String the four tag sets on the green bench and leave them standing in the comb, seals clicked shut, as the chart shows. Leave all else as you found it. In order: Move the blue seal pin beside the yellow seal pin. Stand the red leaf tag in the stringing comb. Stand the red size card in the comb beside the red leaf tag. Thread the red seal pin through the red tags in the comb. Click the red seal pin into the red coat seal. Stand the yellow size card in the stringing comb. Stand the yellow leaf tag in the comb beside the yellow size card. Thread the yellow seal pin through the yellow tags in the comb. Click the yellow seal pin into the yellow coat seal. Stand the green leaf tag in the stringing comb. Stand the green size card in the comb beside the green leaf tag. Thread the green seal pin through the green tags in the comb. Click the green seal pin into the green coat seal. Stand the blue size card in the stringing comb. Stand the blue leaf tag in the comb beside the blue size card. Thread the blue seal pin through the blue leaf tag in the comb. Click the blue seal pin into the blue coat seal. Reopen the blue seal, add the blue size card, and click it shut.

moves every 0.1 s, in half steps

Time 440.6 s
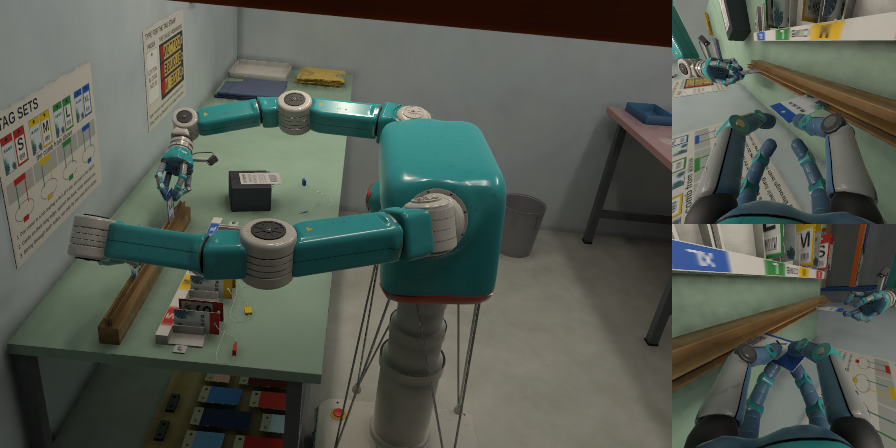C528 R411668595499555417424445465014t500488623i514500623m500515623r486500624e482630655 L407662516494556583571560464030t500522623i521500623m500479623r479500623e483632471

Rt500505500i495500500m500495500r506500500
Rt500506500i495500500m500495500r506500500
Rt500506500i495500500m500495500r506500500
Rt500500499i494500500m500495500r501500499
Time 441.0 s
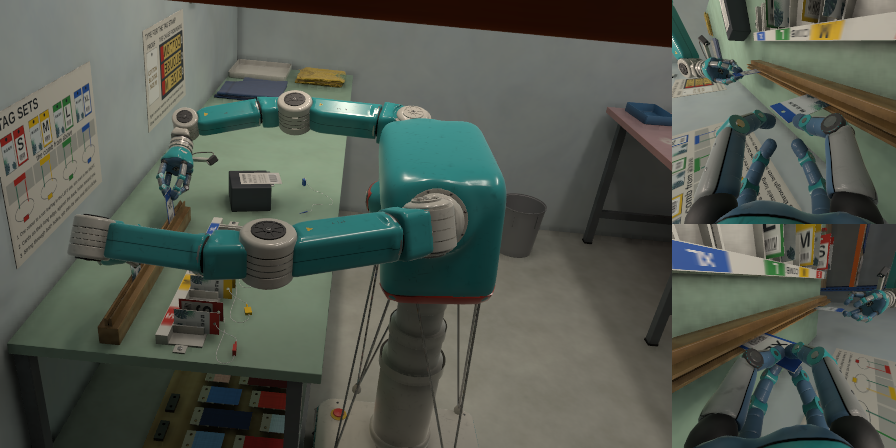C528 R411668595499555417424445465004t500493624i510500624m500510623r491500625e482630655 L407662516494556583571560464030t500522623i521500623m500479623r479500623e483632471

Ri494500500m500498500
Rt500506497i495500497m500496497r507500496
Rt500511495i490500493m500491494r514500493
Rt500515493i484500488m500484490r520500489
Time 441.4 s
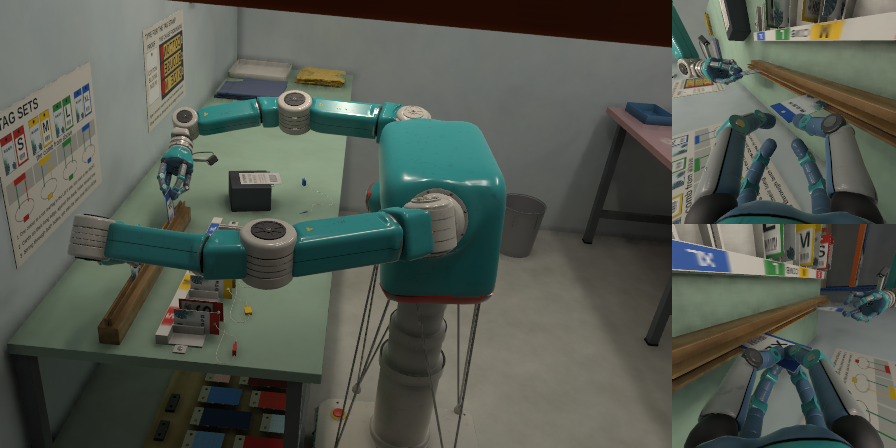C528 R411668595499555417424445465002t500493624i507500624m500509623r492500624e482630655 L407662516494556583571560464030t500522623i521500623m500479623r479500623e483632471

Rt500515492i483500489m500484490r519500489
R502494499
R502482499m500485491
R502468499501500502500
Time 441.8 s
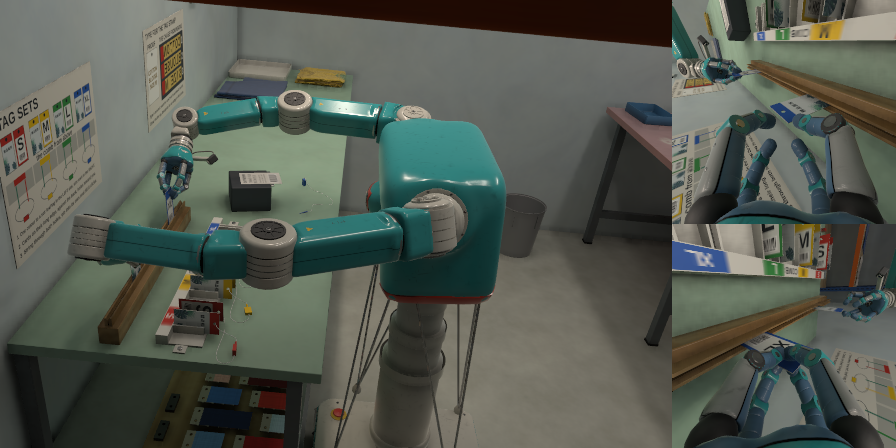C528 R411666595499555417424445465000t500494624i507500623m500508622r493500623e482629655 L407662516494556583571560464030t500522623i521500623m500479623r479500623e483632471

R510456502505494507500
R521452504512486512500
R541466504524474525500e512434529 Le500498500
R560484503534462535500
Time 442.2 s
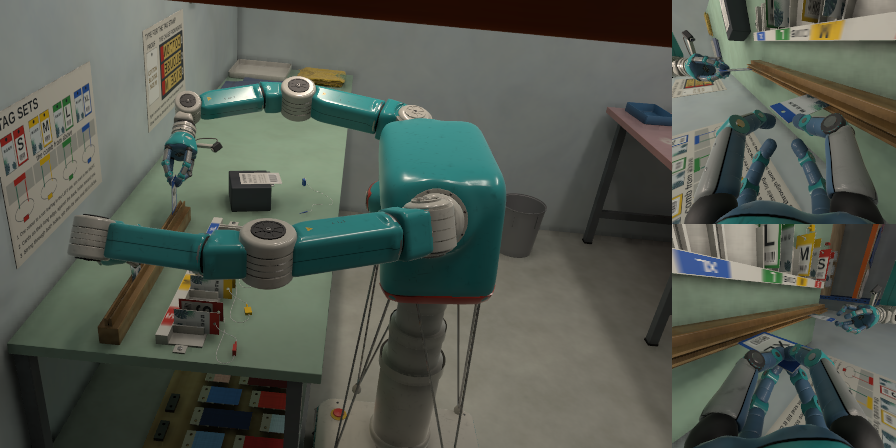C528 R414659596500561420432442456000t500494624i507500623m500507622r493500624e484619660 L407662516494556583571560464030t500522623i521500623m500479623r479500623e483632471

R567500504540458539500
R565510505543456540500
R564518503543456540500t500515491m499486492
R564524503543458540500
